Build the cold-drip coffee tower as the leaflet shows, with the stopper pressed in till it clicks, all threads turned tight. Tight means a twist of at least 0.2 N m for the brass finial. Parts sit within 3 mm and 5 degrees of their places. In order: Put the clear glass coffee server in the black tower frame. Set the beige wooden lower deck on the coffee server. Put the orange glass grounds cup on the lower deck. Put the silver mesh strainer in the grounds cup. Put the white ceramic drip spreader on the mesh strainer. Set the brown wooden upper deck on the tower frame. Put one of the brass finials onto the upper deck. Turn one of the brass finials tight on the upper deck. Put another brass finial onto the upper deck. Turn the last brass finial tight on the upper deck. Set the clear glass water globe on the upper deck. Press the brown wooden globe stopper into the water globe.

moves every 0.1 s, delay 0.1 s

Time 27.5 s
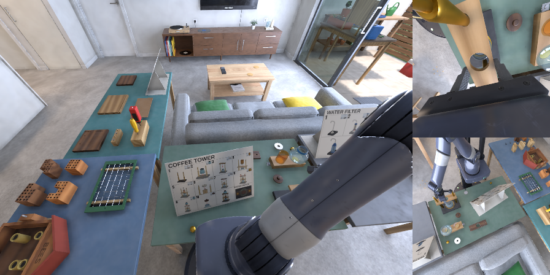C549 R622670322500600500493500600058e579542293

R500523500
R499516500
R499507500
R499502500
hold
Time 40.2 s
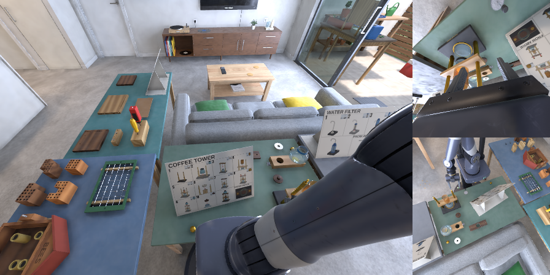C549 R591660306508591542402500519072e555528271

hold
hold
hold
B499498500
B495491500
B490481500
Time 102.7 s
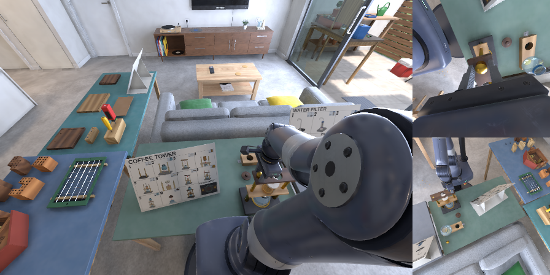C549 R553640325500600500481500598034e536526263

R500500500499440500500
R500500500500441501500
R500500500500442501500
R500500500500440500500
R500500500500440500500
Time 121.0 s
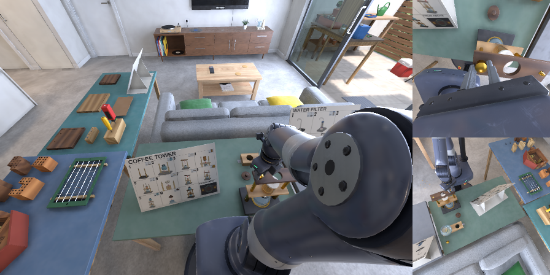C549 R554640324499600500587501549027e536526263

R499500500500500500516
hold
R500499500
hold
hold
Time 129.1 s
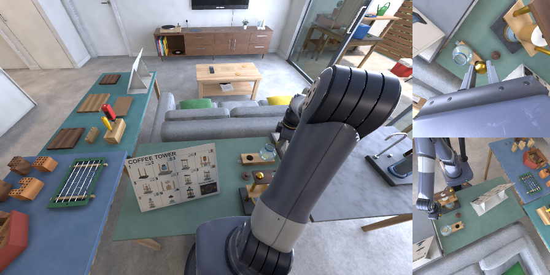C549 R587642364499600500465500406026e556537303

R497481448500461500500
R497485448499463500500
R498489448499465500500
R499493451499469500500
R500496455499473500500
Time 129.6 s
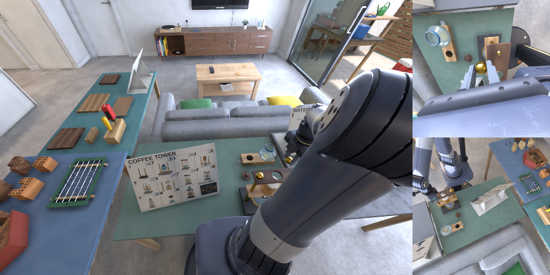C549 R585634336499600501534501406026e547528280

R504501470499481500500
R507505485499489500500
R506504496
R502501499500499500500
hold
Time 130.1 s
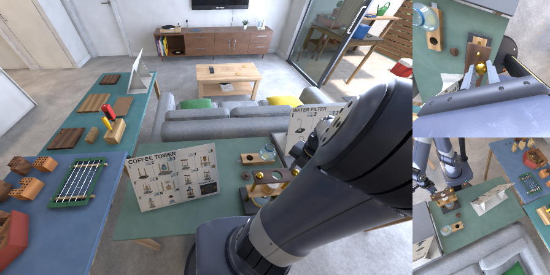C549 R587635325499600500556500417026e543527272

hold
hold
hold
R501500501
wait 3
R505501505
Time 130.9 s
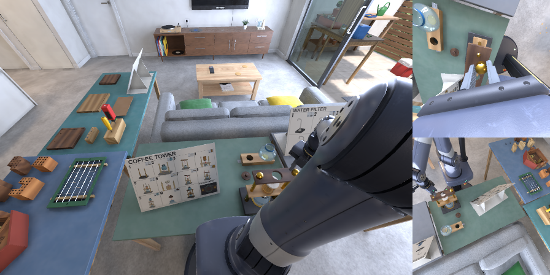C549 R587635325499600500557501418026e543527272

R510502508
R510505508
R506507505
R503508502
R501508500
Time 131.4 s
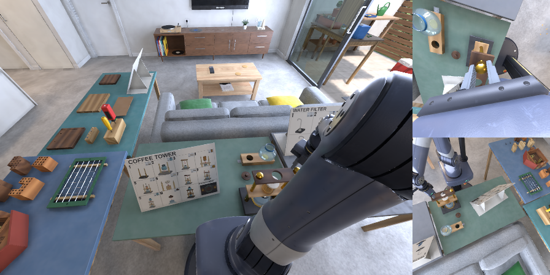C549 R591637328499600500557501418026e547528277

R500505500
hold
hold
R500501500
R500503501500504500500
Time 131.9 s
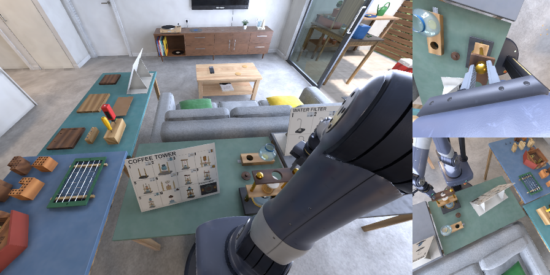C549 R591639328499600500557500418026e548528278

R500502500500525500500
R499501500500547500500
R499501500500557500500
R499501500500560500500
R499501500500560500500
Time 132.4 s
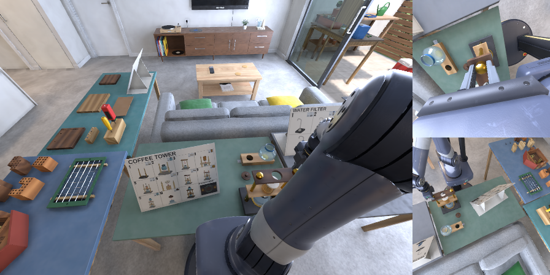C549 R591640328499600500491500400026e548528278

R499501500500559500500
R499501500500561500500
R499501501500559500500
R499501501500560500500
R498501501500560500500
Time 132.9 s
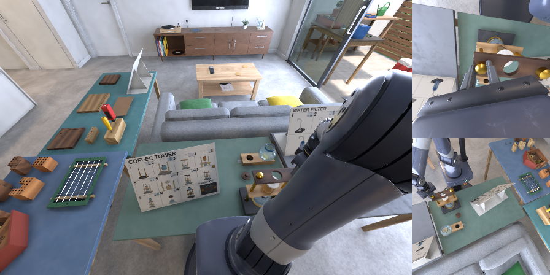C549 R591640328499600500407499464026e548528278

R498501501501560500500
R499501501501559500500
R499501501500559500500
R499501501500560500500
R499501501500560500500
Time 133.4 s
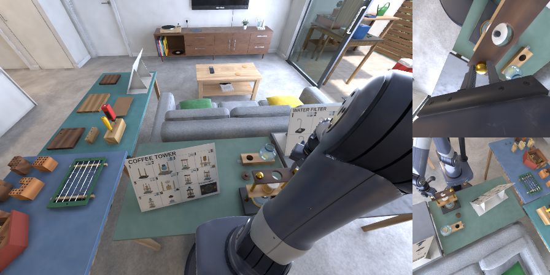C549 R591640328499600500427500569026e548528278

R499501501500559500500
R499501501501559500500
R499501501500559500500
R499500501500559500500
R499500501501559500500
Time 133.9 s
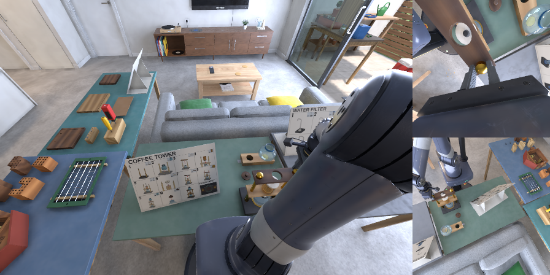C549 R591640328499600500529500596026e548528278

R499500501500561500500
R500500501500560500500
R500500501501559500500
R500500501501560500500
R500500501500560500500
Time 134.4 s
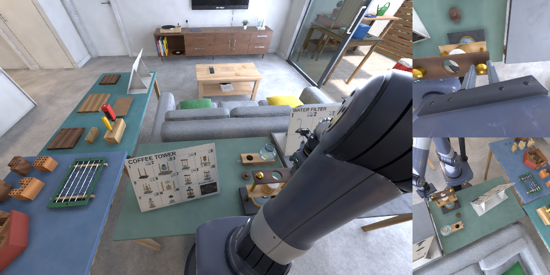C549 R591640328499600500599501516026e548528278

R500500501500556500500
R499500501500535500500
R499500501500512500500
hold
hold
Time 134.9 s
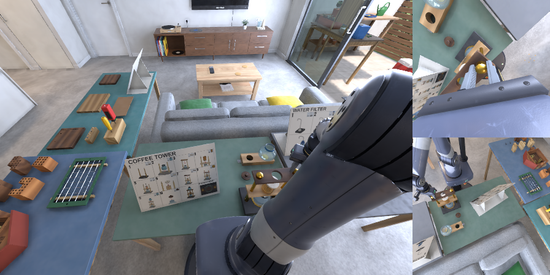C549 R591640328499600500588501453026e548528279

R499500501500475500510
R499500501500450500508
R499500500500441500500
R499500500500440500500
R499500500500441500500
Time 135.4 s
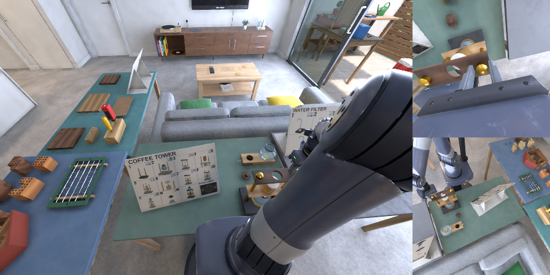C549 R591640328499600500598501522034e549528279

R500500499500441500500
R500500499500440501500
R500500499500440501500
R500500499500440500500
R500499499500441500500
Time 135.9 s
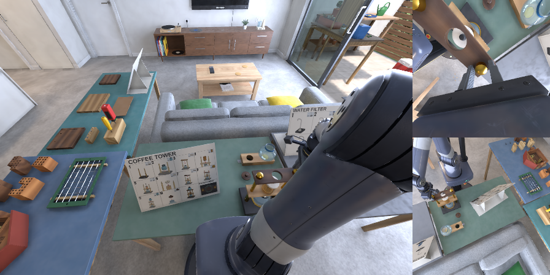C549 R591640328499600500523500597034e548528278

R500499499500441500500
R500500499500440500500
R500500499500441500500
R500500500500440500500
R500500500500440500500
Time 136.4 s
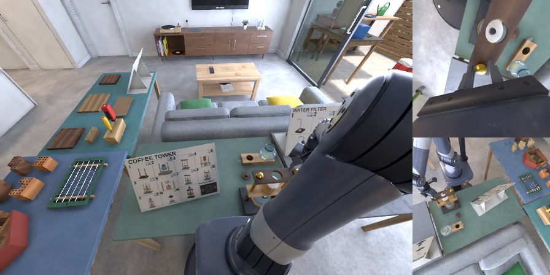C549 R591640328500600501423499563034e548528278

R501500500500441500500
R501500499499440500500
R500500500499441500500
R500500500500440500500
R501499500500441500500
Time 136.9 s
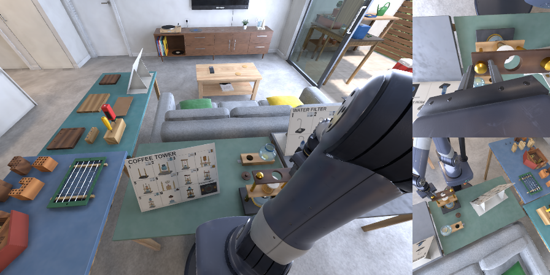C549 R591640328499600500409499458034e548528278

R501499500500440500500
R500500501500439500500
R500500501500440500500
R500500500500441500500
R500500500500441500500
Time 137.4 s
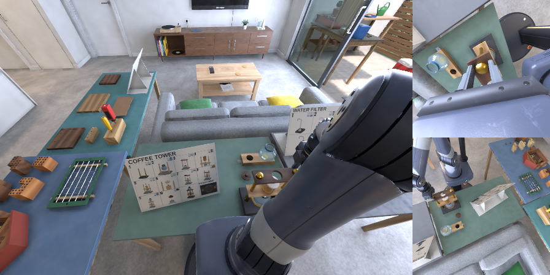C549 R591640328499600500498500400034e549528278

R500500500500445500500
R500500500500465500500
R500499500500487500500
hold
hold
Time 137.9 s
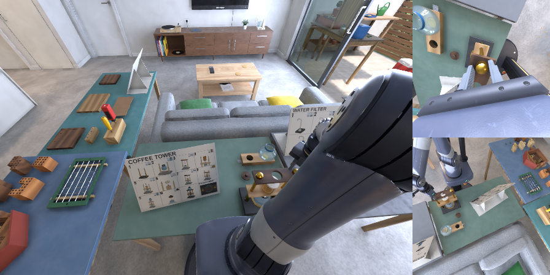C549 R591640328500600500559500420034e549528279

R500500500500526500466
R500500499500551500500
R500500499500560500500
R499500500501560500500
R499500500501559500500
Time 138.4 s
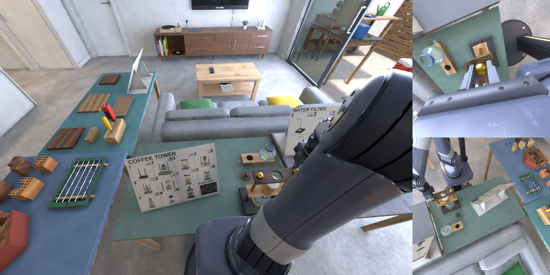C549 R591640328499600500493500400026e548528278

R499500500500559500500
R499500500500560500500
R499500500500560500500
R499500500500559500500
R499500500500560500500
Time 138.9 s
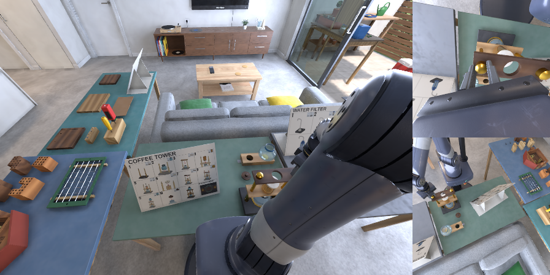C549 R591640328499600500407499462026e548528278

R499500501500560500500
R499500501500559500500
R498500501500560500500
R499500501500560500500
R499500501500560500500
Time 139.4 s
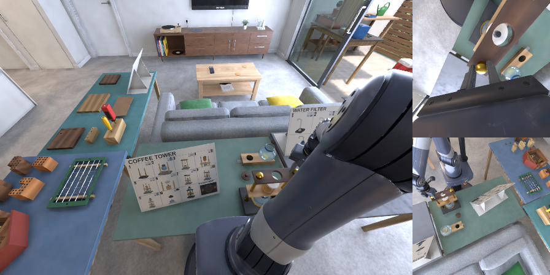C549 R591640328499600500426499567026e548528278

R499500501500560500500
R499499501500560500500
R499499501500559499500
R499499501500560499500
R499499501500560500500
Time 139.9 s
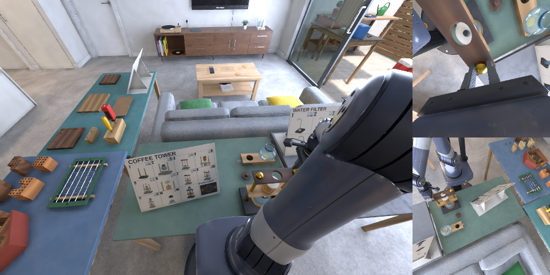C549 R591640328500600500529500596026e548528278

R499499501500559500500
R499499501500560500500
R499499501501560500500
R500499501501561500500
R500499501500560500500
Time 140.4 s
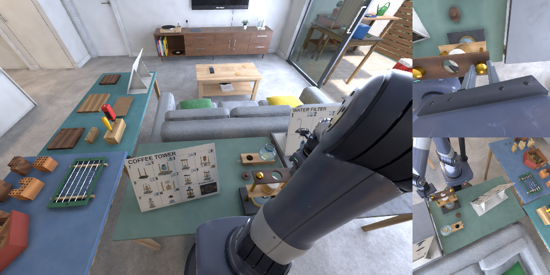C549 R591641328499600500599501517026e548528279

R500499501500556500500
R499499501501535500500
R499499501501513500500
R499499501500502500500
hold
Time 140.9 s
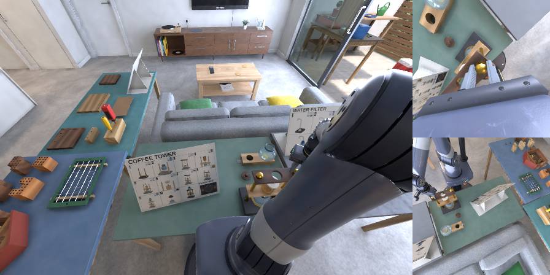C549 R591641328499600500588501453026e548528279

hold
R499499501500475500510
R499499501500450500508
R499499501500440500500
R499500500500440500500
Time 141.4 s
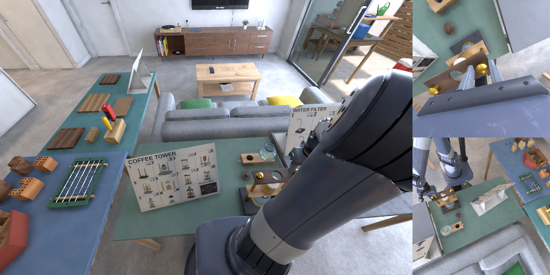C549 R591640328500600500600500499034e549528279

R499500499500441500500
R500500499500441501500
R500500499500441501500
R500500499500440500500
R500499499500440500500
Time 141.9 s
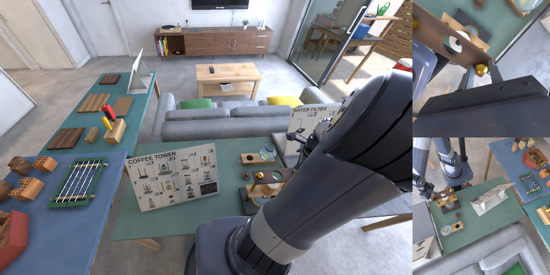C549 R591640328499600500545500589034e548528278

R500499500500440500500
R500500500500440500500
R500500499500441500500
R500500499500440500500
R500500499500441500500
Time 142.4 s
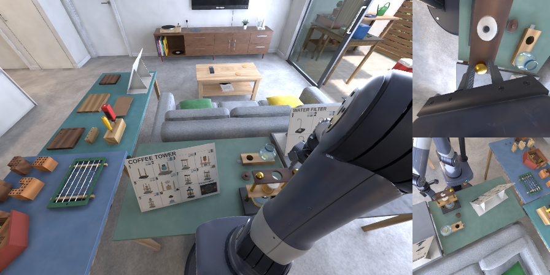C549 R591640328500600500439499579034e548528278

R500500499500440500500
R501500500500440500500
R501500500500441500500
R500500500499440500500
R500499500500441500500
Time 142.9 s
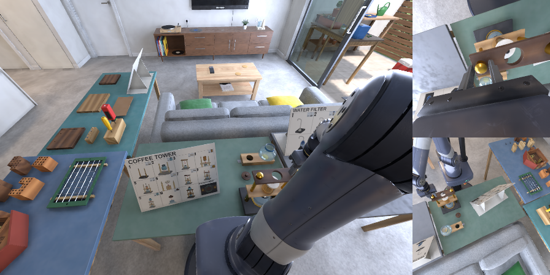C549 R591640328499600501402499480034e548528278

R501499500500440500500
R501500500500440500500
R500500500500441500500
R500500501500442500500
R500500501500440500500
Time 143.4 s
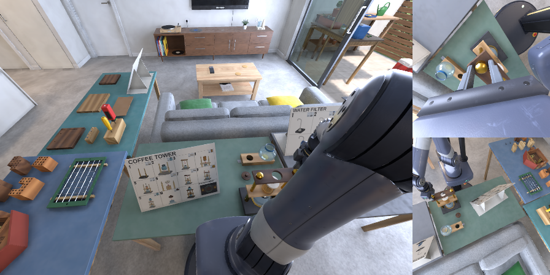C549 R591640328499600500475500403034e549528278

R500500501500439500500
R500499500500444500500
R500499500500465500500
R500500500501487500500
hold
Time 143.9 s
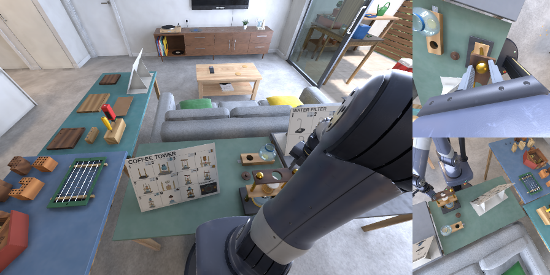C549 R591640328499600500559500419034e549528279

hold
R500500499500526500466
R500500499500550500500
R500499499500559500500
R499499500500559500500
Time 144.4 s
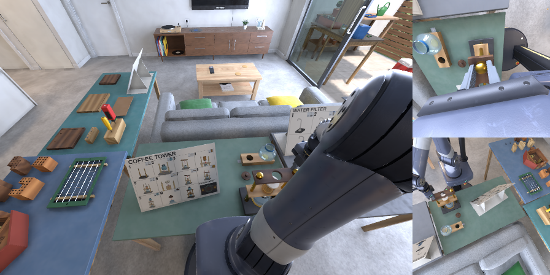C549 R591640328499600501516501401027e548528278

R499499500500560500500
R499499500500559500500
R499499500500560500500
R499499500500559500500
R499499500500558500500
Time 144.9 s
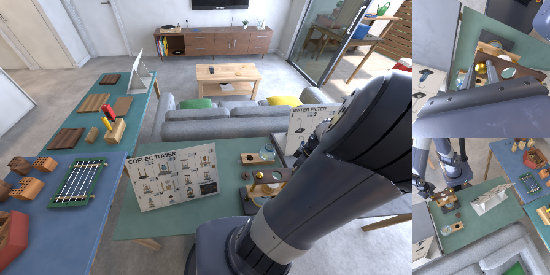C549 R591641328500600500417500444026e548528278

R499499500500559500500
R499499500500560500500
R499499501500559500500
R498499501500559500500
R498499501501559500500
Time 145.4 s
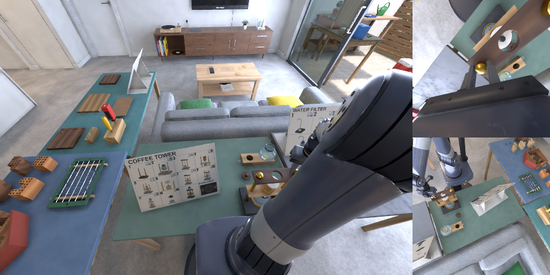C549 R591641328499600500413499550026e548528278

R499499501501559500500
R499499501500559500500
R499499501500559500500
R499499501500559500500
R499499501500560500500
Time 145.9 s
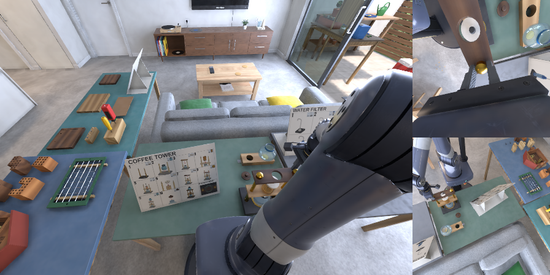C549 R591641328499600500506500600026e548528278

R499499501500560500500
R499499501500560500500
R499498501500559500500
R499498501500559500500
R499498501500560500500
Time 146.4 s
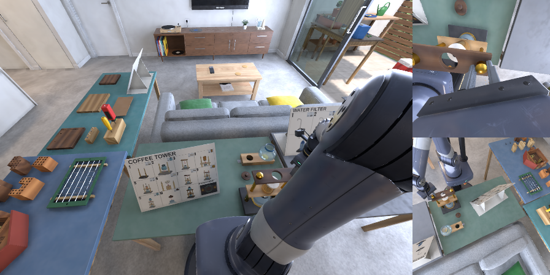C549 R591641328499600500593501538026e548528279

R500498501500560500500
R500498501500556500500
R499498501500535500500
R499498501500512500500
hold
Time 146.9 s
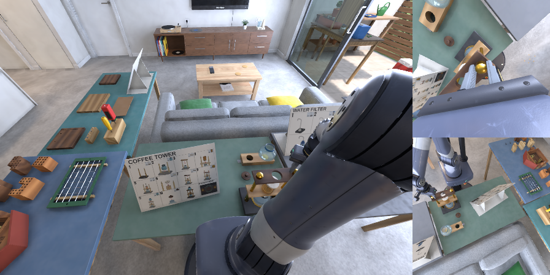C549 R591641328499600500589501453026e549528279

hold
R499498501500475500510
R499498501500450500508
R499498501501440500500
R499500500501440500500
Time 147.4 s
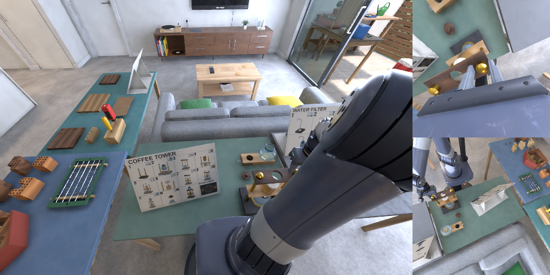C549 R591640328499600500600501498034e549528279

R499500500500440500500
R499500500500440500500
R500500499500440500500
R500500499500441500500
R500500499500440500500
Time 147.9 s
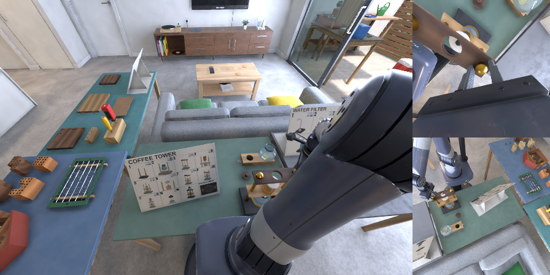C549 R591640328499600501545500589034e548528278

R500500499500440500500
R500499499500441500500
R500499499500441500500
R500500499500441500500
R500500499500440500500
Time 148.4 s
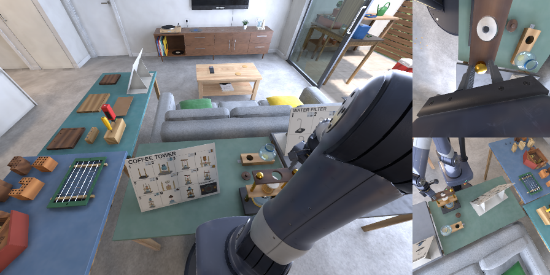C549 R591640328499600501439499579034e548528278

R501500500500441500500
R501500500500440500500
R501500500500440500500
R500500500500440499500
R500500500500441499500
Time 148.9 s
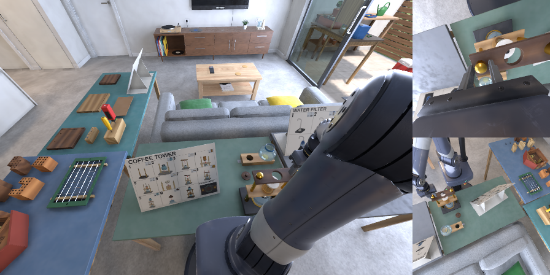C549 R591640328499600501402499479034e548528278

R500499500500440500500
R501499500500441500500
R501500500500441500500
R500500500500440500500
R500500501500440500500
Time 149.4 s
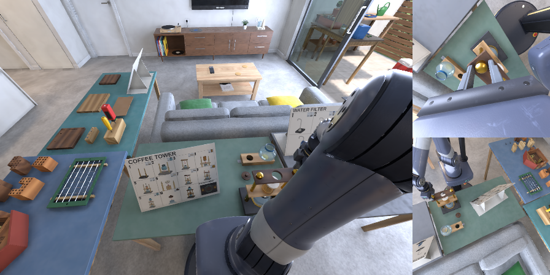C549 R591640328499600500476500403034e549528278

R500500501500441500500
R500500500500445500500
R500499500500465500500
R500499500500487500500
hold
